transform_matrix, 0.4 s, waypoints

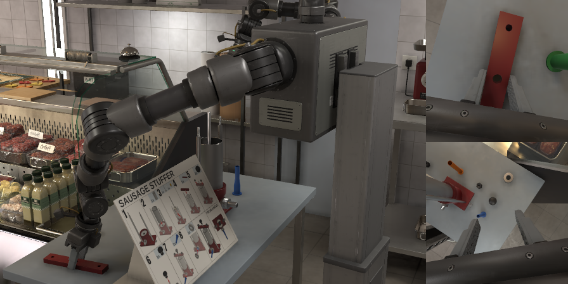R 554 -414 413, 24 29 -93, 77 -64 0, 60. L 572 390 16, 32 8 -94, 21 -98 0, 36. Base. Camera -587 1459 842, 52 -80 -29, -84 -54 0
right matrix: 0.592 0.769 0.241 0.554 0.713 -0.639 0.288 -0.414 0.376 0.001 -0.927 0.413; gripper: 0.060
left matrix: 0.922 0.215 0.322 0.572 0.201 -0.977 0.076 0.390 0.331 -0.005 -0.944 0.016; gripper: 0.036
base: 0.000 0.000 0.000

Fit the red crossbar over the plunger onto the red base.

left matrix: 0.921 0.215 0.325 0.573 0.202 -0.977 0.075 0.390 0.333 -0.004 -0.943 0.054; gripper: 0.026
